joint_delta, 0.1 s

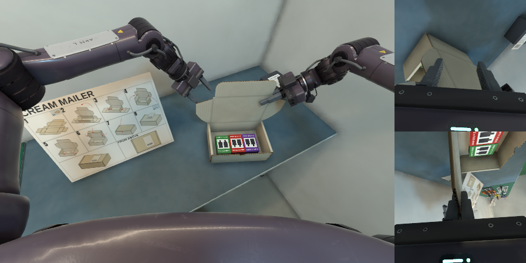R joints 96 58 -107 74 -58 59 27, 545 -244 993, -5 82 -57, -100 -5 2, 3. L joints 95 26 -98 79 -51 25 12, 581 -26 989, 3 -61 -79, 64 -60 48, 60. Torso joints 720. Base. Head 0 56. Camera 128 -2 1418, 55 0 -83, 0 -100 0

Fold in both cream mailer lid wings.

R499501501501500499502498 L499508503516500493505500 B500500500
